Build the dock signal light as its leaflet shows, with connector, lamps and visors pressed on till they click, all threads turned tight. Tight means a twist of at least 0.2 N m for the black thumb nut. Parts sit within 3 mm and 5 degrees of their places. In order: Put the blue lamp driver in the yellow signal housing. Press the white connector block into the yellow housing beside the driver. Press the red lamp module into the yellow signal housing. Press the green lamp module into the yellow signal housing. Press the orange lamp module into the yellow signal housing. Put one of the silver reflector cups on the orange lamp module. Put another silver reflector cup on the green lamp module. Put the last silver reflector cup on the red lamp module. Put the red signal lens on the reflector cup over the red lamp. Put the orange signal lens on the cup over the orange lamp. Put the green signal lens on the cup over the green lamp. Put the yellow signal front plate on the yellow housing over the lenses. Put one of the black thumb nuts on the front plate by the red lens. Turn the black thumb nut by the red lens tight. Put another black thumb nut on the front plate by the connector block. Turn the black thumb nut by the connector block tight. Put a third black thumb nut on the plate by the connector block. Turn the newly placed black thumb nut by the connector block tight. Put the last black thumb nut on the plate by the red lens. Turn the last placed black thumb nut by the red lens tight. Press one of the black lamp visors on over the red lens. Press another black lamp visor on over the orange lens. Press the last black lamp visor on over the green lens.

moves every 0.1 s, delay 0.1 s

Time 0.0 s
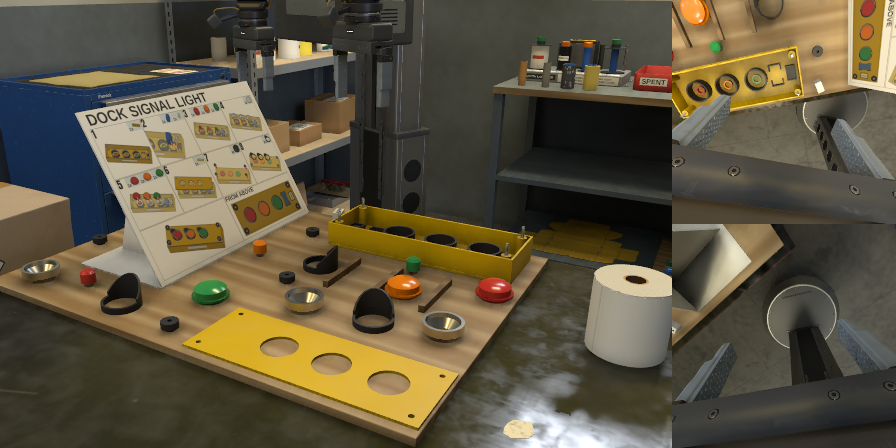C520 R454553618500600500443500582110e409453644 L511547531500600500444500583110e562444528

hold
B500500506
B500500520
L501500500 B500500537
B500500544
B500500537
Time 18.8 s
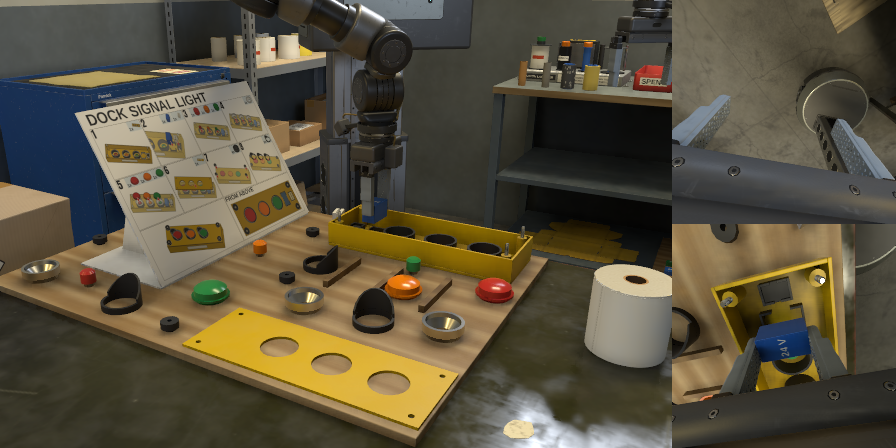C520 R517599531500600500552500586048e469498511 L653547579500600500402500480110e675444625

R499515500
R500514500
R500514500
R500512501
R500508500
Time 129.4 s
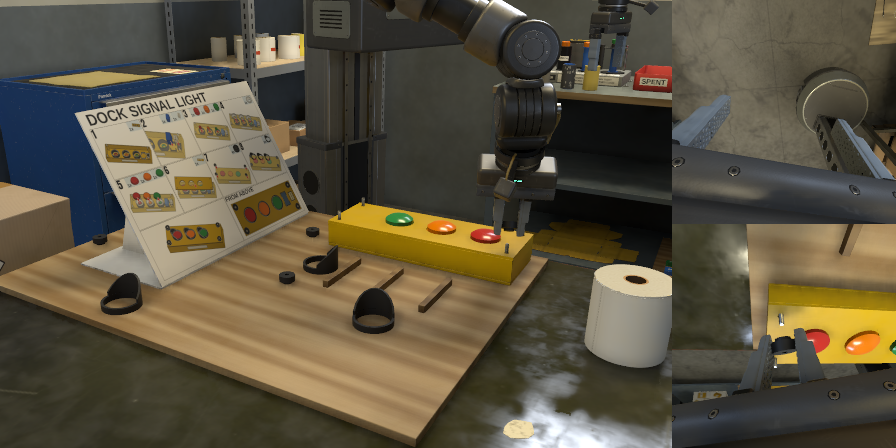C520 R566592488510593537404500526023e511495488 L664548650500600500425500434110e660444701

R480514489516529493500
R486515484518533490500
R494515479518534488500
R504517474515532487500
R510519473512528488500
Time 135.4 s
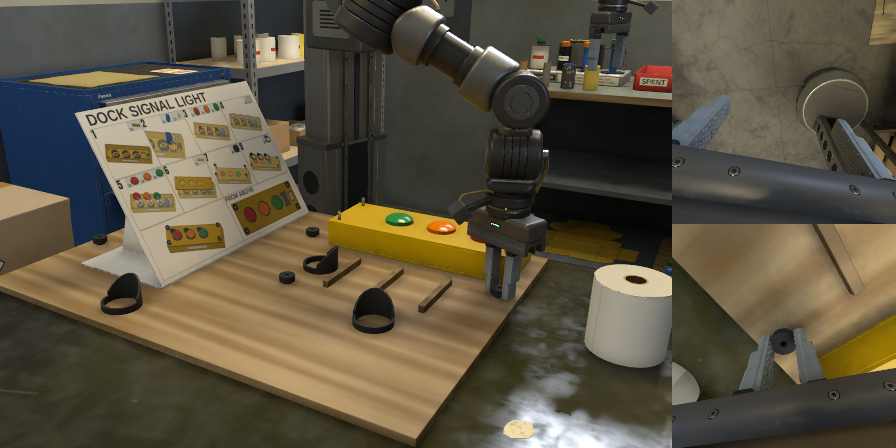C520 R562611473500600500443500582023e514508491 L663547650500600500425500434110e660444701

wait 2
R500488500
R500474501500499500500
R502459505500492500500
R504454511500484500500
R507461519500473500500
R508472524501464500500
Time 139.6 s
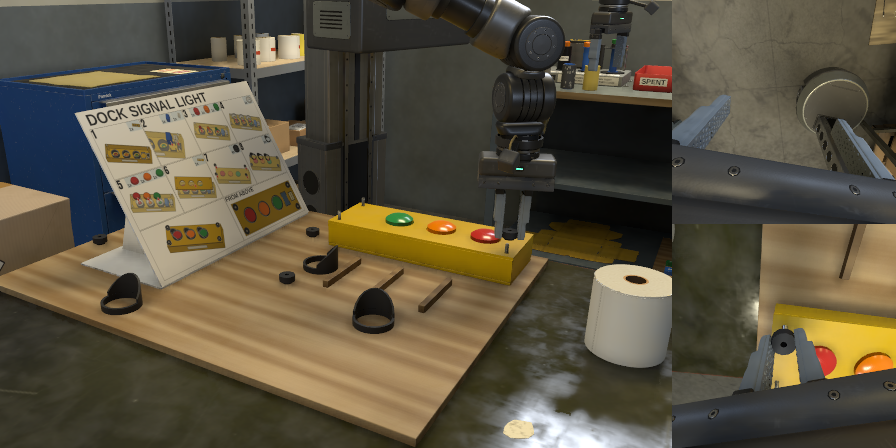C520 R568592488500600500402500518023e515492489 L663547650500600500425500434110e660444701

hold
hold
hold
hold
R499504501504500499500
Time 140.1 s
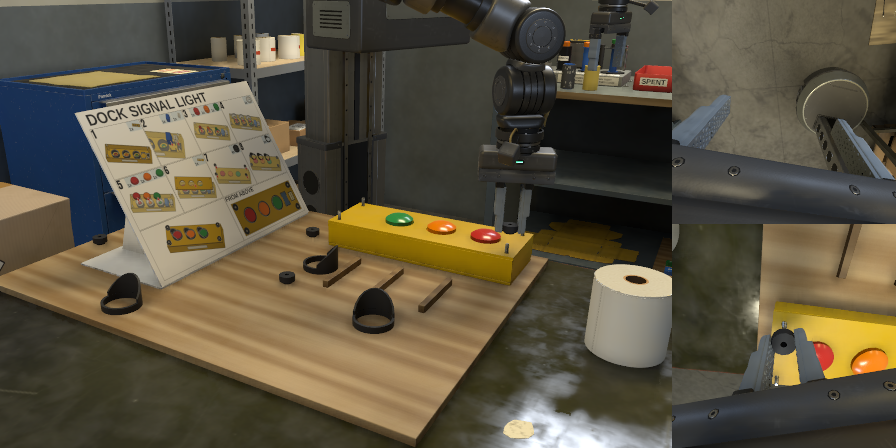C520 R568591487500600500402500519023e515491489 L663547650500600500425500434110e660444701

R499508501506500498500
R499512499506500499500
R500513499
R500515499
R500514501
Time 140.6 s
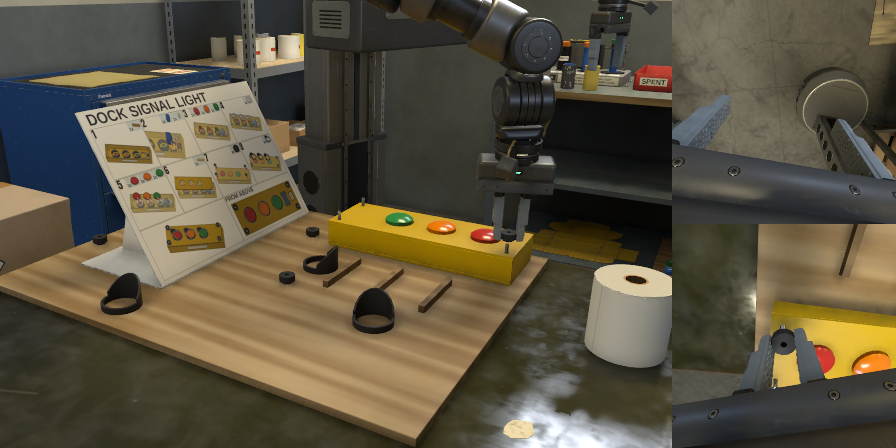C520 R567596487501600507402500519023e515495489 L663547650500600500425500434110e660444701

R500512502
hold
hold
hold
hold
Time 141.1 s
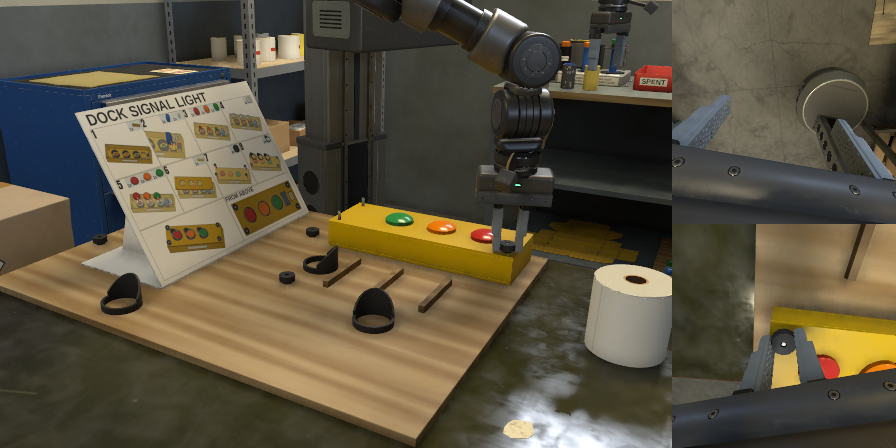C520 R567599487501600506402500519023e515497489 L663547650500600500425500434110e660444701

hold
R501501501
hold
hold
hold
R500500500500500500500
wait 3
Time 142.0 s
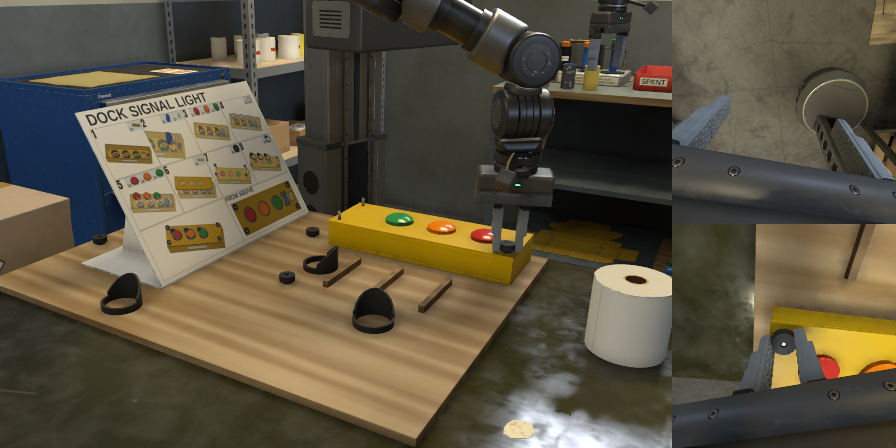C520 R567599487501600506402500519023e515497489 L663547650500600500425500434110e660444701

R500500500500500500511
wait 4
R500500500
hold
hold
R500500500497500501500
R500499500494500501500
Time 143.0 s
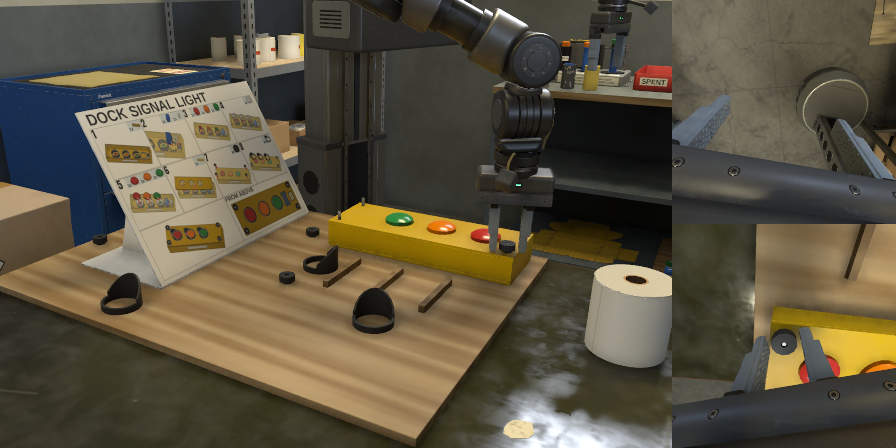C520 R567599487501600506402500519034e516497489 L663547650500600500425500434110e660444701

hold
R499499500497500500500
hold
hold
hold
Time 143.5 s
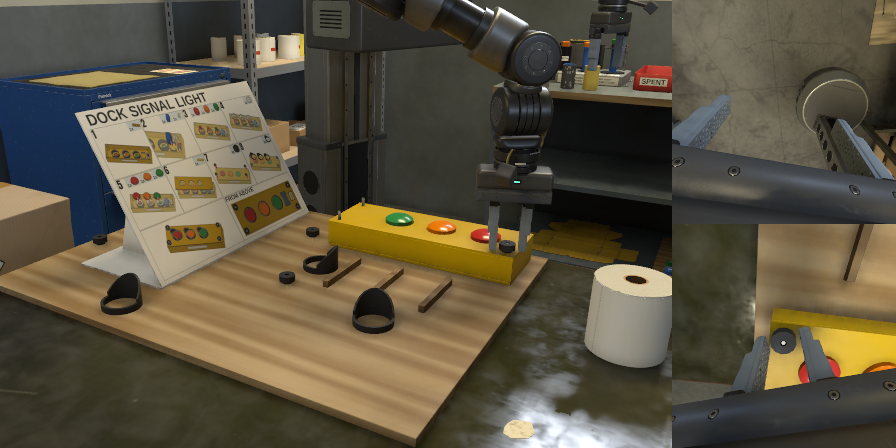C520 R567599487500600500402500519034e516496489 L663547650500600500425500434110e660444701

R500500500500500500482
hold
hold
hold
hold
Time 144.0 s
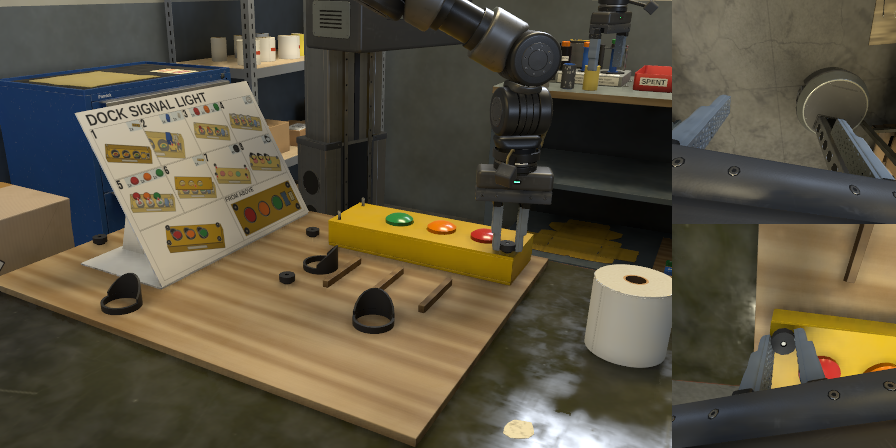C520 R567599487500600500402500519023e516496489 L663547650500600500425500434110e660444701

hold
hold
R500500500500500500490
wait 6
R500501500
hold
hold
R500501500500525500500
R500501500500549500500
R500501500500565500500
R500501500500566500500
R499501500500567500500
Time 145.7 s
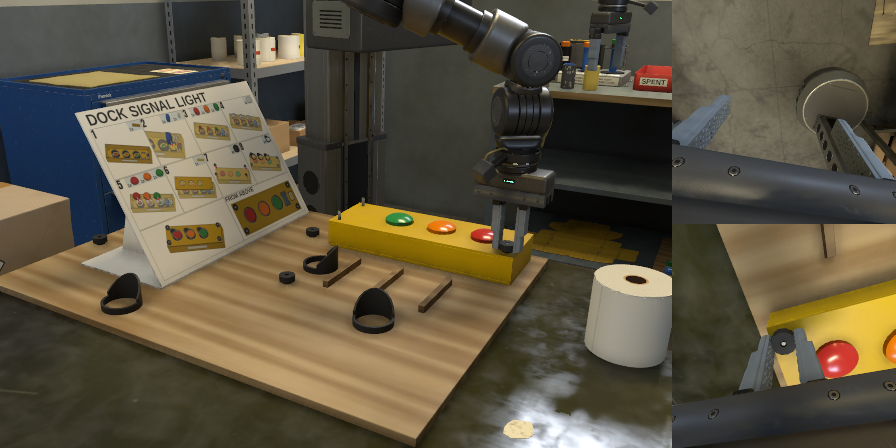C520 R568599487500600500431500572023e514501490 L663547650500600500425500434110e660444701

R499501501500567500500
R499501501500567500500
R499501501500568500500e496510501
R499501501500568500500e498506501
R499501502500568500500e499502500
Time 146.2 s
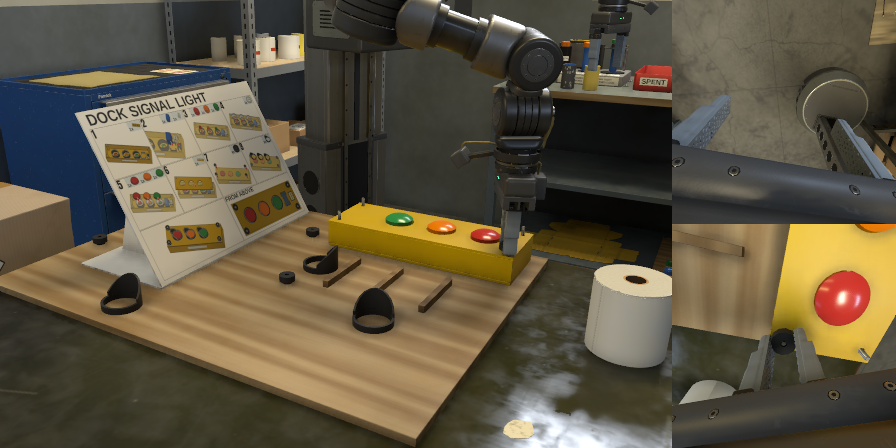C520 R568599487500600500533500594023e512506490 L663547650500600500425500434110e660444701

R499501502500566500500e499501500
R499501502500567500500e499502500
R499501503500567500500e500501500
R500501503500568500500e500499500
R500501503500567500500e500500500
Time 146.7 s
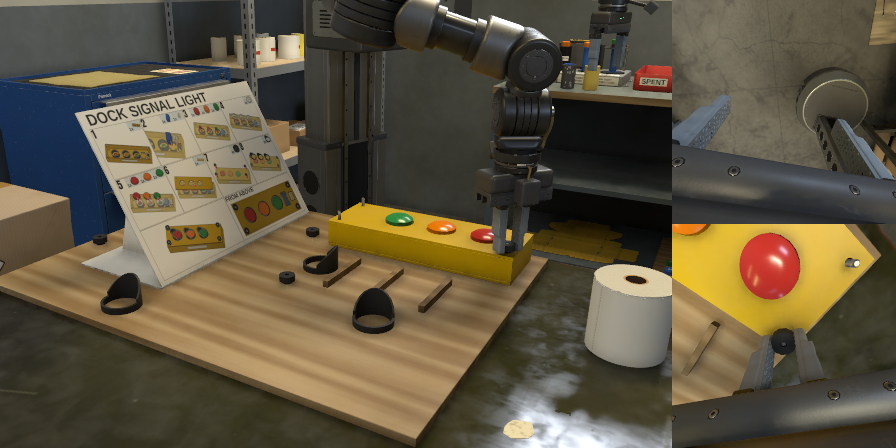C520 R567599487500600500599500513023e512506490 L663547650500600500425500434110e660444701

R500501503500567500500e500500500
R500501503500567500500
R501501503500566500500e500501501
R501501503500567500500e500501501
R501501502500567500500e502496500
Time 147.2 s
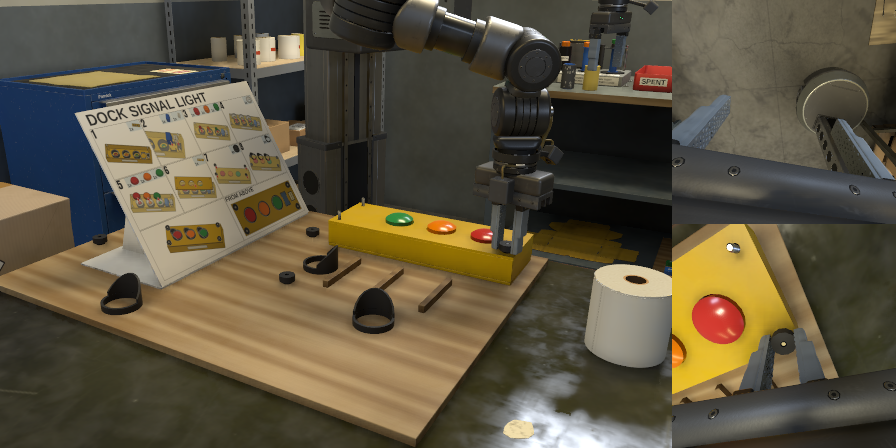C520 R567599487500600500556500417023e512506490 L663547650500600500425500434110e660443701

R501501502500568500500
R501501502500566500500e500499500
R501501501500567500500
R501501501500567500500e501498500
R501501501500567500500
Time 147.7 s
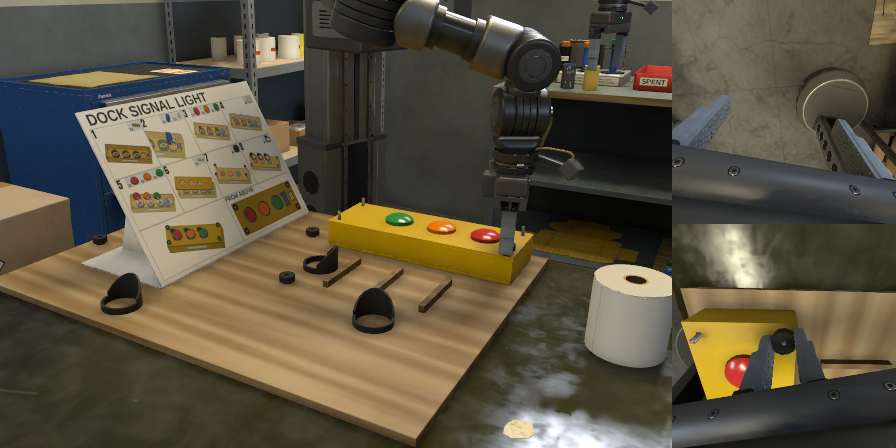C520 R567599487500600500451500413023e512507490 L663547650500600500425500434110e660444701

R501501501500563500511
R501501500500542500500e499505501
R501501500500519500500
hold
R500500501500496500500
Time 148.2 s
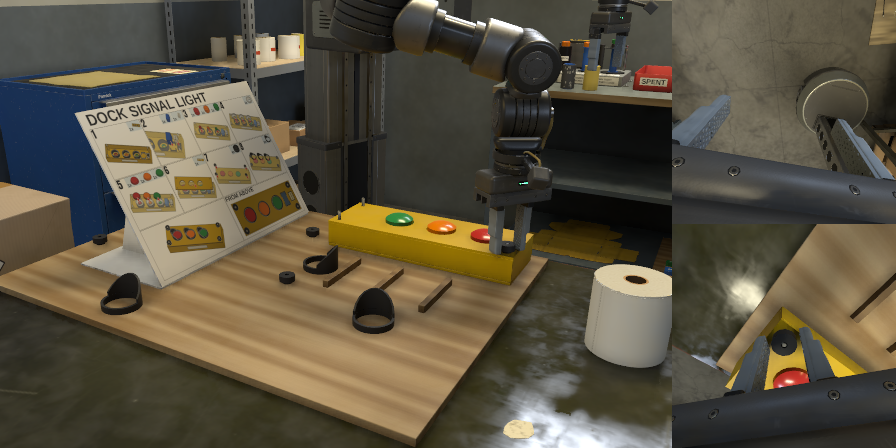C520 R567599487500600500406500466034e512508490 L663547650500600500425500434110e660444701

R500500500500476500500
R500500500500452500500
R500500500500437500500
R500499500500433500500
R500500500500433500500e504486499
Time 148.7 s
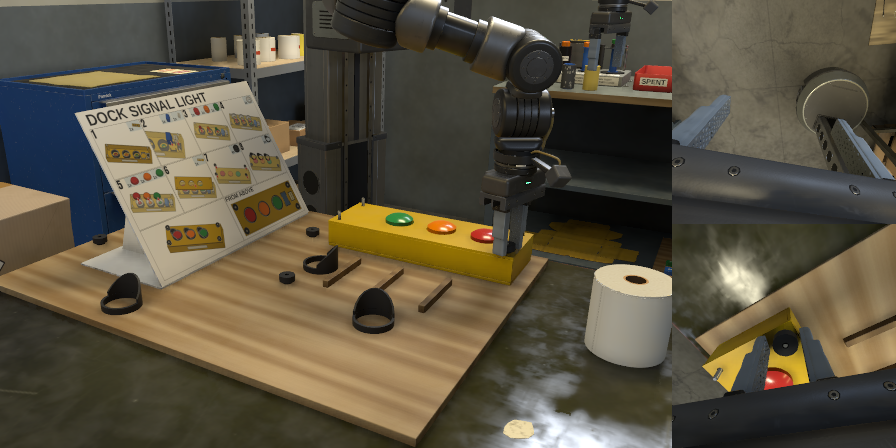C520 R567599487500600500443500418034e513505490 L663547650500600500425500434110e660444701

R499499500500434500500
R499500500500433500500
R500500500500434500500e505485500
R500500500500433500500
R500499500500434500500
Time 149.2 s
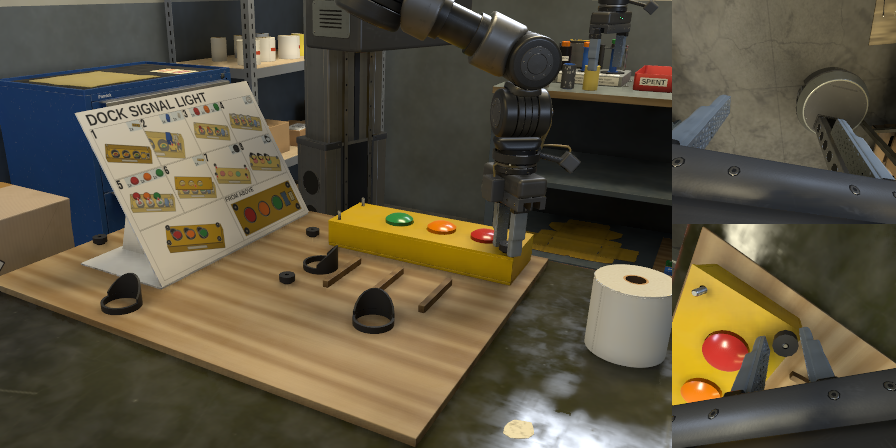C520 R567599487500600500548500412034e516498490 L663547650500600500425500434110e661443701

R500500500500433500500e507484501
R500500500500433500500
R500500499500433500500
R500500500500433500500e506491501
R500499500500433500500
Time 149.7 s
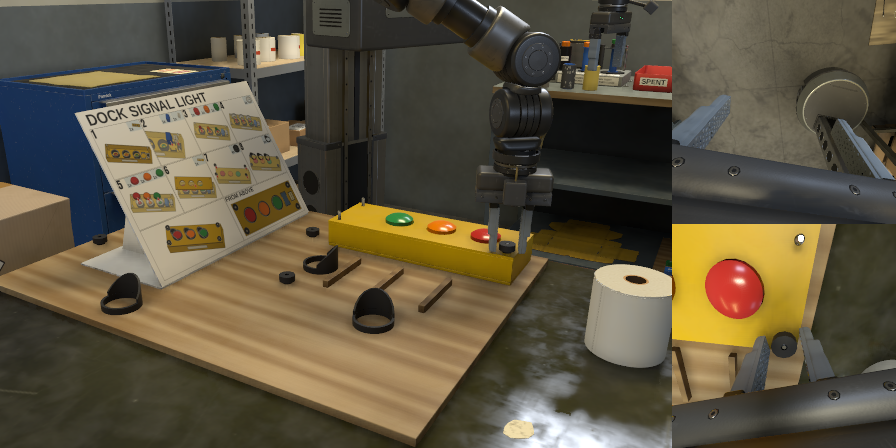C520 R567599487500600500600500504034e519492490 L663547650500600500425500434110e661443701

R499500501500433500500e499498500
R500499500500433500500e498500500
R499501500500433500500e498504499
R500500499500434500500e501500500
R500500499500433500500e498501500
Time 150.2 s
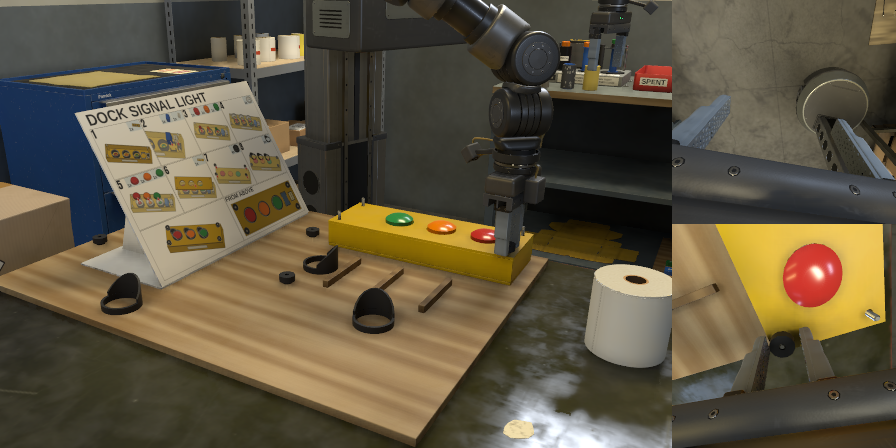C520 R567599487500600500542500591034e519491490 L663547650500600500425500434110e660444701

R500499500500433500500
R499500500500434500500e499499500
R500500500500433500500e498501500
R500500500500433500500
R500500500500433500500
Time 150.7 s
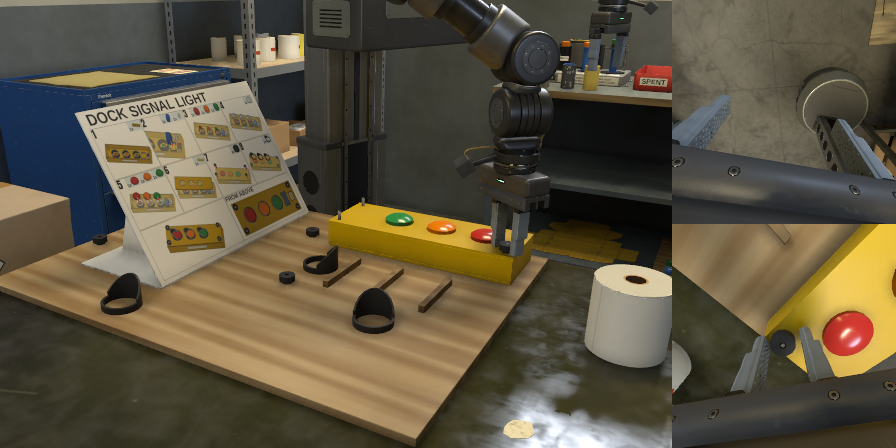C520 R567599487500600500437500578034e519491490 L663547650500600500425500434110e660444701

R500500500500438500482
R500500501500458500500
R500499500500481500500
hold
hold
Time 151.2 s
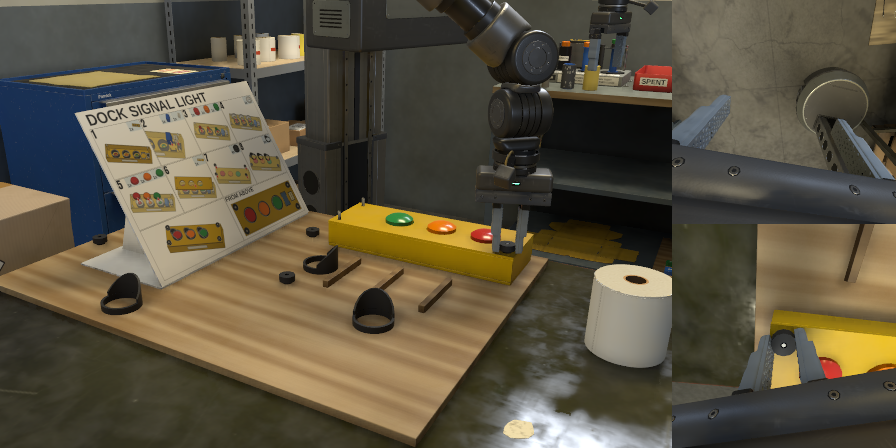C520 R567599487500600500402500518023e522487491 L663547650500600500425500434110e660444701

hold
R500500500500501500490
hold
hold
R500500500500524500500
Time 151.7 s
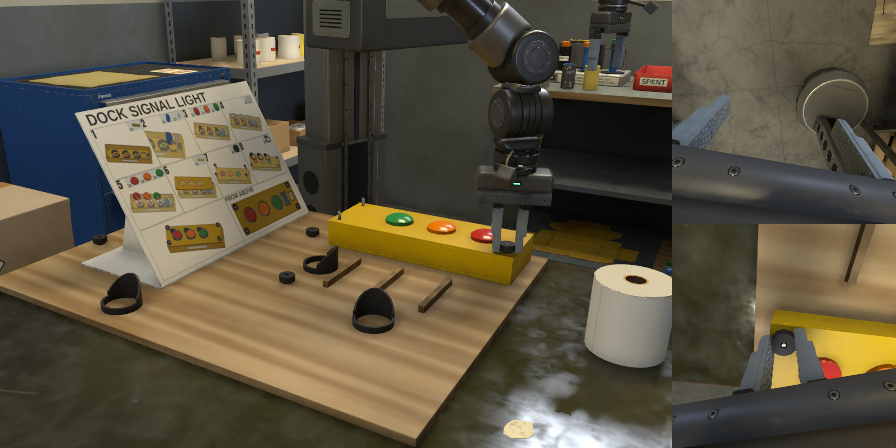C520 R567599487500600500402500519023e522487491 L663547650500600500425500434110e660444701

R500500500500549500500
R500500500500565500500
R500500500500566500500
R500500501500567500500
R499500501500566500500
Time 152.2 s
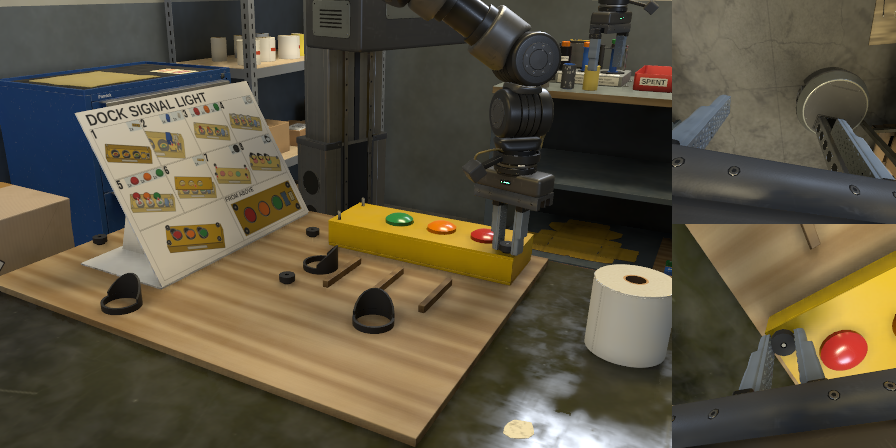C520 R567599487500600500448500586023e518494490 L663547650500600500425500434110e660444701

R499500501500567500500
R499499501500567500500
R499499501500567500500
R499499502500567500500
R500499502500567500500
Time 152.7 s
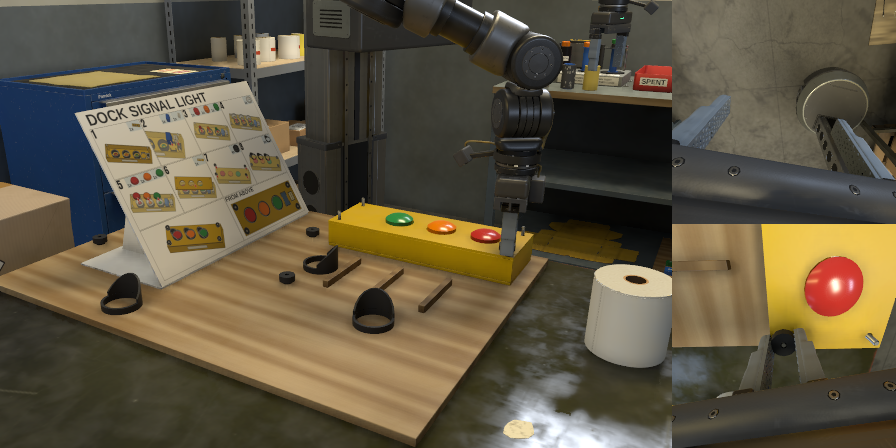C520 R567599487500600500553500585023e514501490 L663547650500600500425500434110e660444701

R500499502500567500500
R500499502500566500500e495512501
R500499502500567500500
R500499502500567500500e498504500
R500499502500566500500
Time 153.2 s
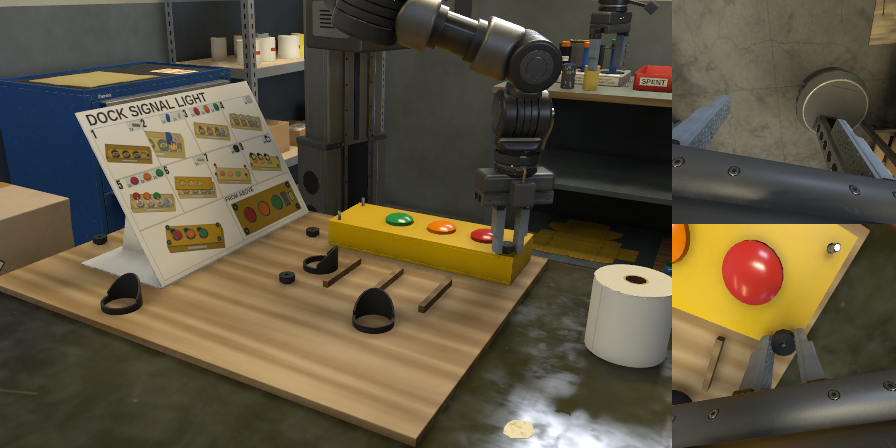C520 R567599487500600500599500490023e512507490 L663547650500600500425500434110e660444701

R500499502500566500500e500499500
R500499502500566500500e500500500
R501499502500566500500e502497500
R501499502500567500500e501500500
R501499502500568500500e501498500
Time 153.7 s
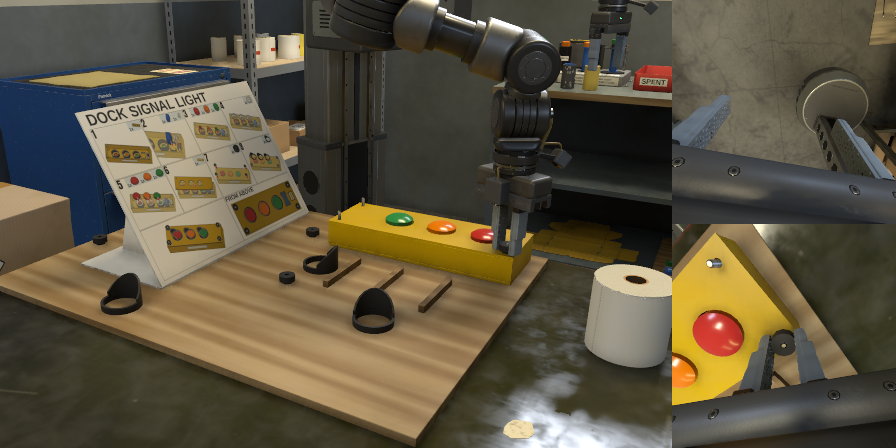C520 R567599487500600500536500407023e512507490 L663547650500600500425500434110e660444701

R501499502500567500500
R501499501500567500500e501499500
R501499501500566500500
R501499501500566500500e500504501
R501499501500563500511
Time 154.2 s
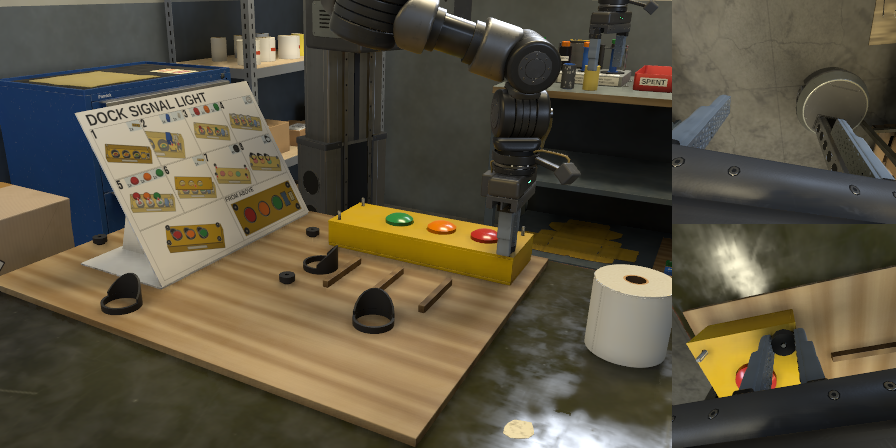C520 R567599487500600500433500426023e512508490 L663547650500600500425500434110e660444701

R501499501500543500500
hold
hold
R499500500500496500500
R499500500500475500500
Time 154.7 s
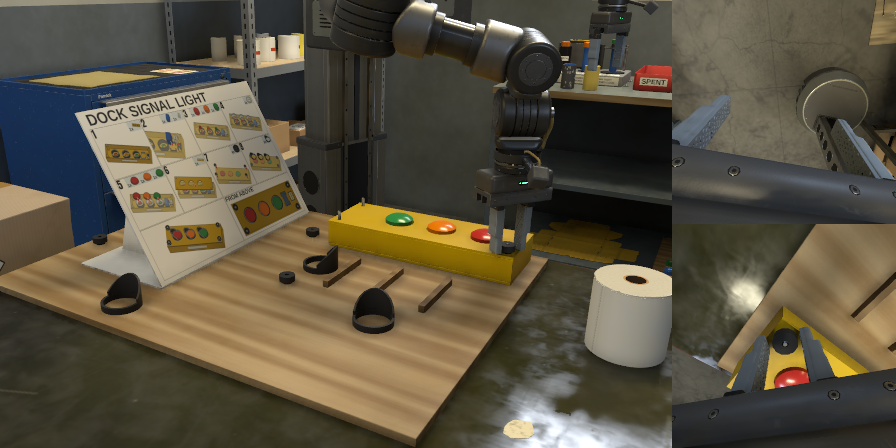C520 R568599487500600500406500466034e511510491 L663547650500600500425500434110e660444701

R499500500500452500500
R500500500500438500500e503487498
R501499500500434500500
R500499500500433500500
R500500500500434500500
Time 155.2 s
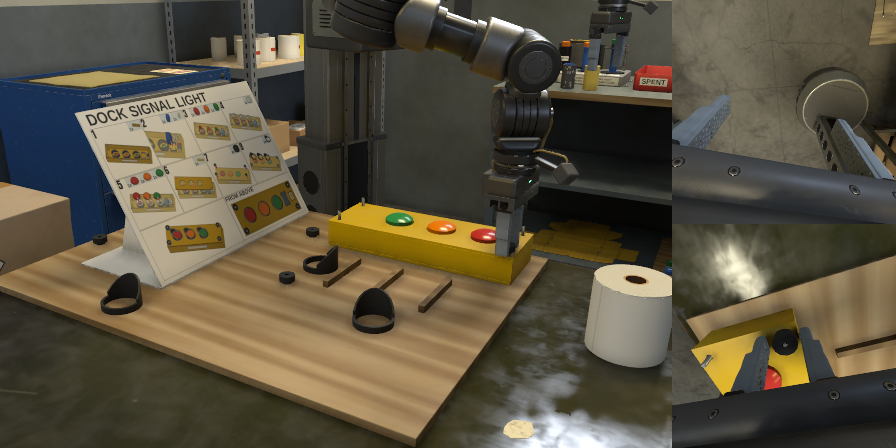C520 R567599487500600500463500407034e513505490 L663547650500600500425500434110e660444701

R499500499500434500500e505484498
R500500500500434500500
R500499500500433500500
R500499500500434500500
R500500500500433500500
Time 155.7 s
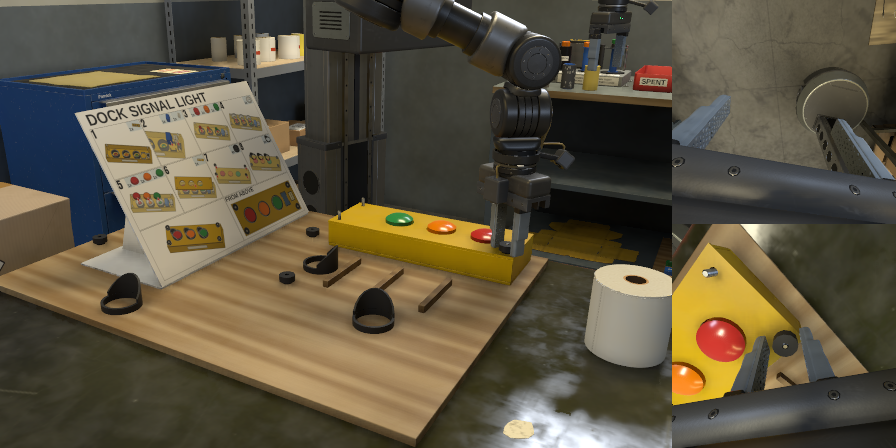C520 R567599487500600500566500425034e515498489 L663547650500600500425500434110e660444701

R500500500500433500500e509485501
R500500500500434500500
R500499499500434500500
R500500500500434500500
R500500501500433500500e506491502
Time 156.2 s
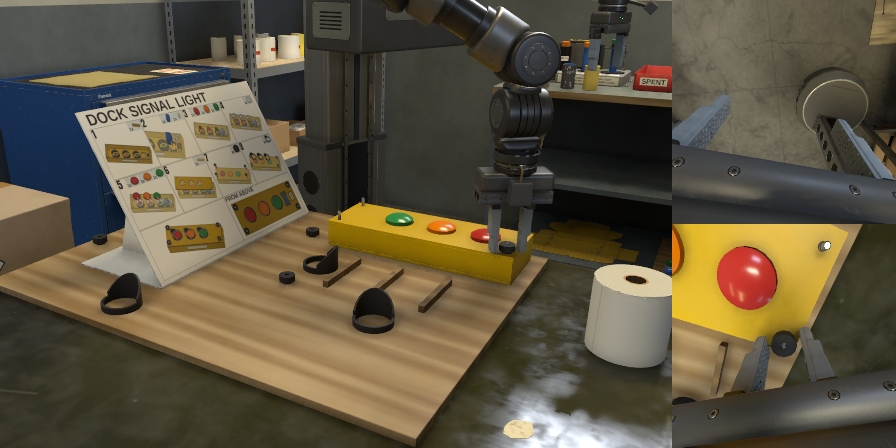C520 R567599487500600500597500525034e519492490 L663547650500600500425500434110e660444701

R499500500500433500500e502499500
R499500500500433500500e499503499
R499500499500434500500e498500500
R500499499500433500500e498500500
R500499500500433500500
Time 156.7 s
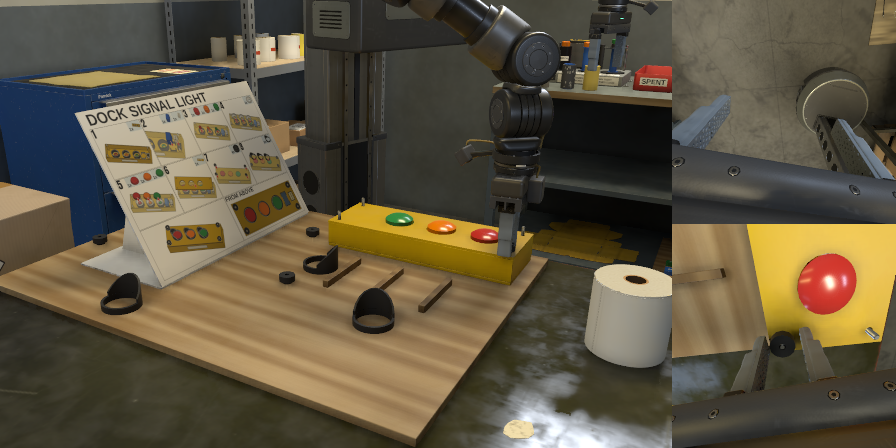C520 R567599487500600500521500598034e519491490 L663547650500600500425500434110e660443701

R500501501500433500500e500501500
R501499500500433500500e498501500
R500500500500433500500
R499500499500434500500e501498500
R500500500500437500482
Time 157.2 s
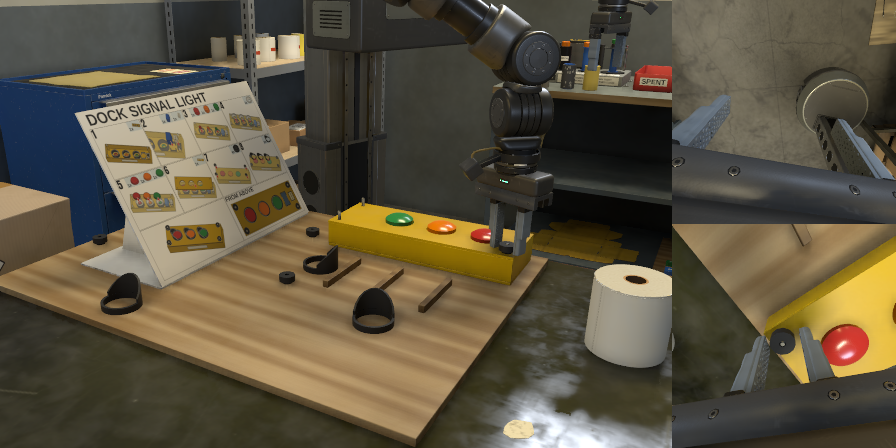C520 R567599487500600500422500563034e520490490 L663547650500600500425500434110e660444701

R500500501501457500500
hold
R500500500500496500500
hold
hold
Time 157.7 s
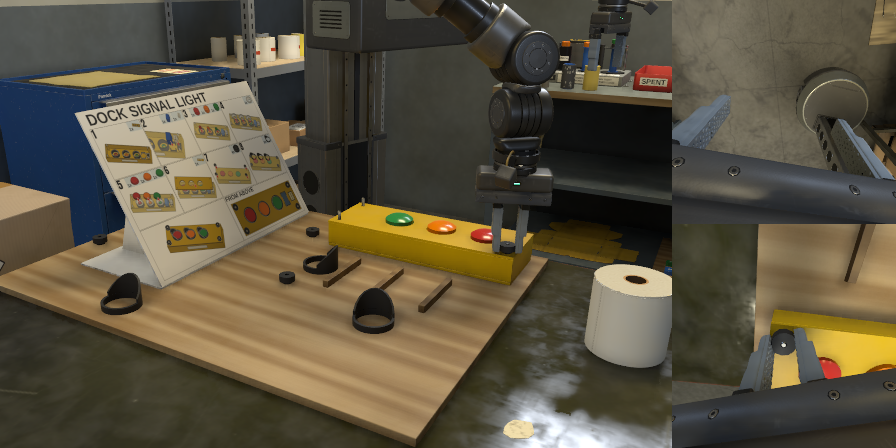C520 R567599487500600500402500518023e520489491 L663547650500600500425500434110e660444701

R500500500500525500490
R500500500500549500500
R500500500500565500500
R500500500500567500500
R500500500500567500500
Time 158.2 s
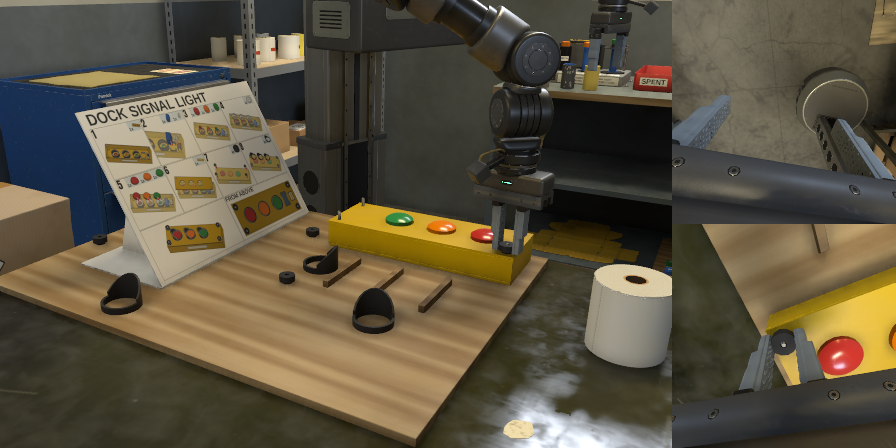C520 R567599487500600500439500579023e517494490 L663547650500600500425500434110e660444701

R499500501500567500500
R499500501500567500500
R499500501500567500500
R499500501500567500500
R499500502500566500500
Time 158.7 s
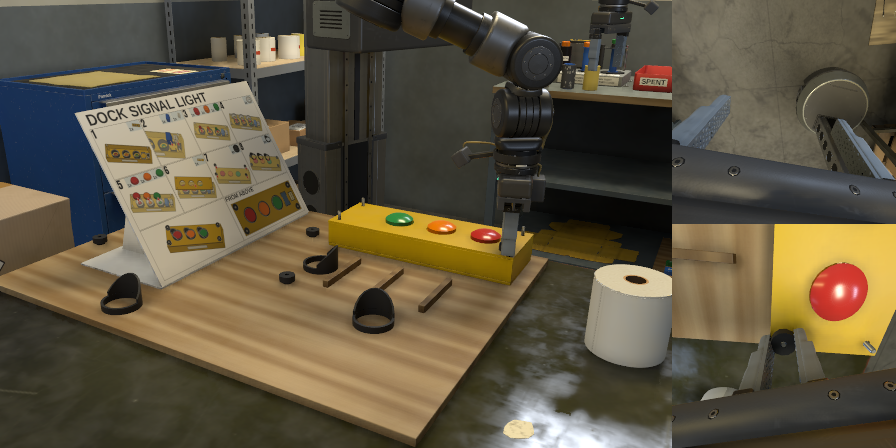C520 R567599487500600500543500590023e514502490 L663547650500600500425500434110e660444701

R499500502500567500500e495511501
R499499502500567500500
R500499502500567500500
R500499502500566500500e498507501
R500499502500567500500e499502500
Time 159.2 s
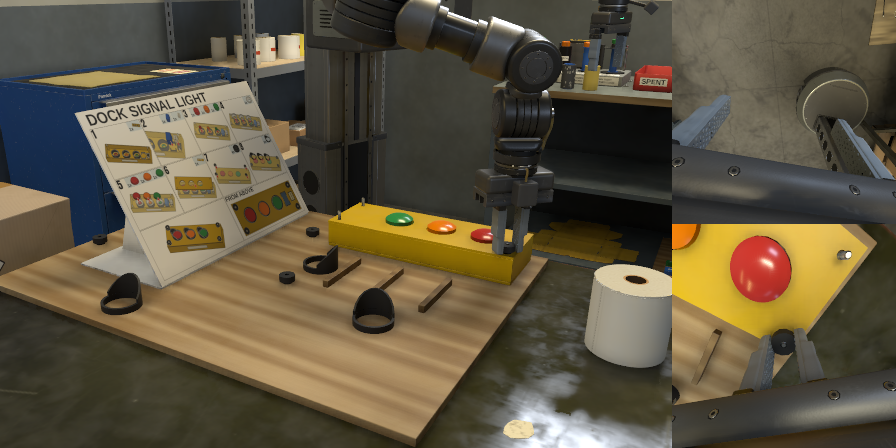C520 R567599487500600500600500501023e512507490 L663547650500600500425500434110e660444701

R500499502500566500500e501499500
R500499502500566500500e500500500
R500499502500567500500e501498500
R501499502500567500500e501500500
R501499502500566500500e501499500
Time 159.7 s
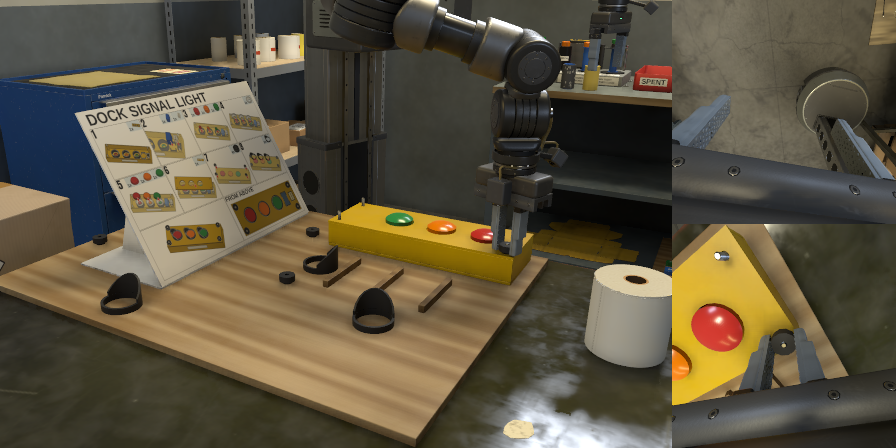C520 R567599487500600500545500411023e512507490 L663547650500600500425500434110e660444701

R501499502500566500500e500500500
R501499502500567500500e501498500
R501499501500566500500e500498500
R501499501500567500500e500498500
R501499501500566499500
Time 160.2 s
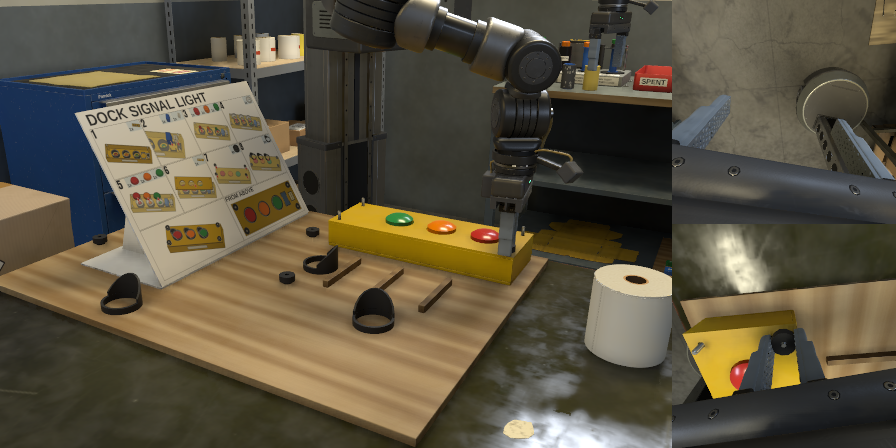C520 R567599487499600500441500419023e512507490 L663547650500600500425500434110e660444701

R501499501500562499511
R501499501500542499500
R501499500500520500500
R500499500
R500500500500496500500
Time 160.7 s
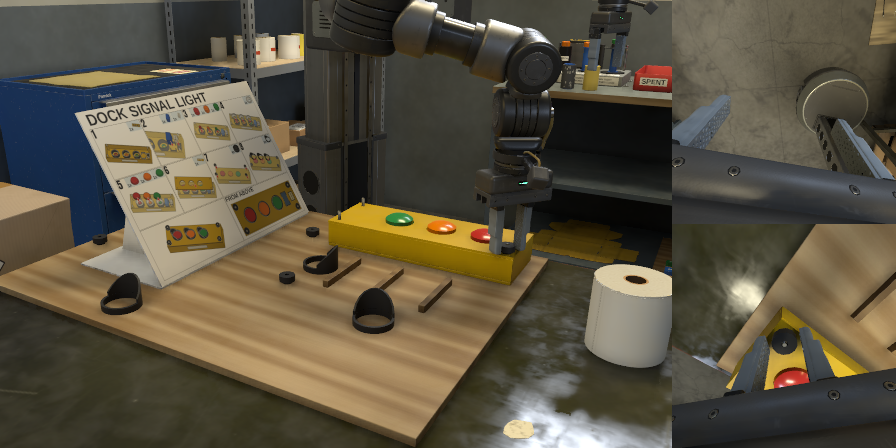C520 R567599487500600500406500466034e512509491 L663547650500600500425500434110e660444701

R499500500500476499500
R500500500500453499500e502489498
R500500500500438500500
R500500500500434500500
R500500500500435500500
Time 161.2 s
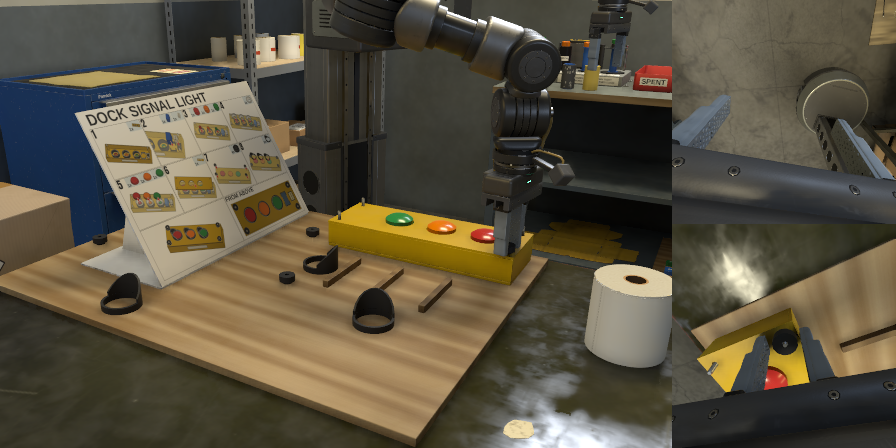C520 R567599487500600500452500412034e513505490 L663547650500600500425500434110e660444701

R499500500500435500500e505485498
R500499500500434500500
R499500500500434500500
R500499500500435500500
R500500500500434500500
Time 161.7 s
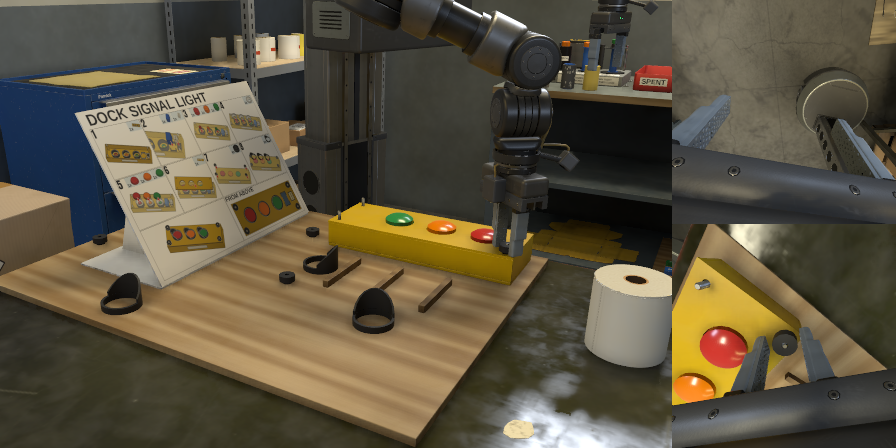C520 R567599487500600500555500417034e515499489 L663547650500600500425500434110e660444701

R500500500500435500500e509485501
R500500500500435500500
R500499500500435500500
R500499500500438500482
R500499500500459499500
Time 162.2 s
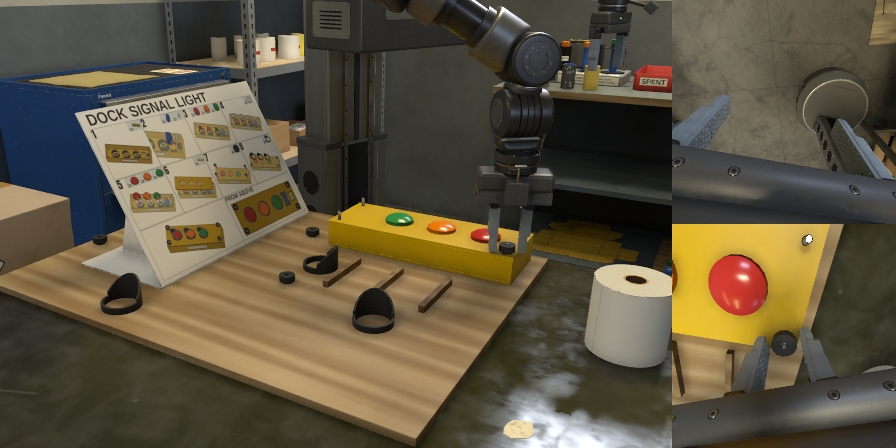C520 R567599487500600500600500508034e519492490 L663547650500600500425500434110e660444701

R499500500500481499500
hold
R500500500500503500500
R500500500500521500500e499501500
R500500500500541500500
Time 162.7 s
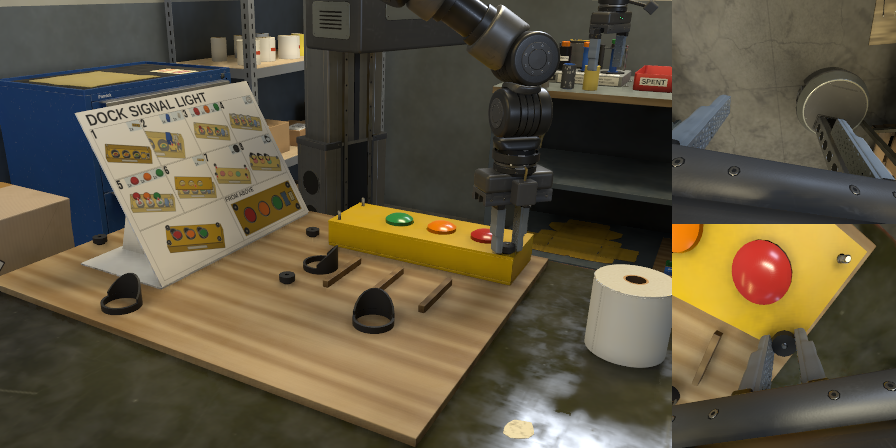C520 R567599487500600500599500517024e519492490 L663547650500600500425500434110e660444701

R500500500500554500500
R500500500500555500500
R500500500500556500500
R500500500500557500500
R499500500500557500500e496510499
